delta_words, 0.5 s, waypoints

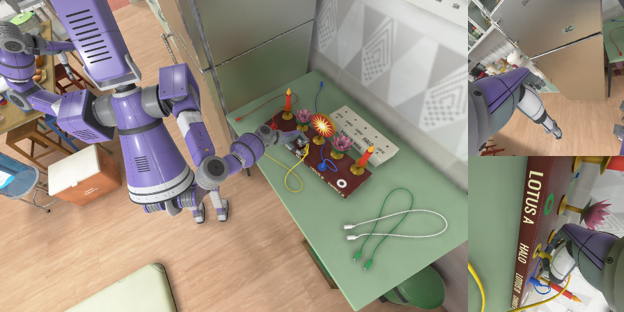R 176 867 504, 70 42 -57, 56 18 81, 3, tips 18 34 106, 18 58 108, 6 45 63, -10 43 56. L -713 495 771, 0 100 0, -51 0 -86, 96, tips 15 12 123, 21 -106 124, 4 -106 125, -13 -107 122. Base. Camera 924, -14 85 50, 99 17 0

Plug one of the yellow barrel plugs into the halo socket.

R right 1 down 6 near 1 tipaway 0 close 3t503512494i502487493m500500500r500500500 L right 0 B500500500
